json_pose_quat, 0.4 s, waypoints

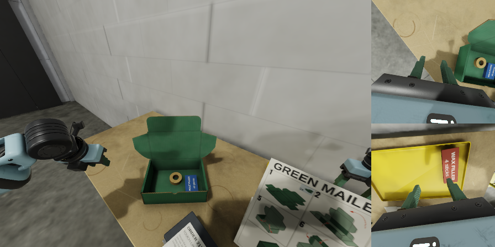R 472 -589 882, 0 1 -100, -48 -87 -1, 66. L 531 313 962, 45 3 -89, 4 -100 -1, 40. Base. Camera 207 0 1326, 86 0 -52, 0 -100 0
{"right": {"position": [0.472, -0.589, 0.882], "rotation": [0.003, -0.968, 0.250, -0.001], "gripper": 0.066}, "left": {"position": [0.531, 0.313, 0.962], "rotation": [0.009, -0.972, -0.021, -0.233], "gripper": 0.040}, "base": [0.000, 0.000, 0.000]}

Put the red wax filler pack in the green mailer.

{"right": {"position": [0.441, -0.651, 0.851], "rotation": [0.004, -0.960, 0.281, -0.001]}}
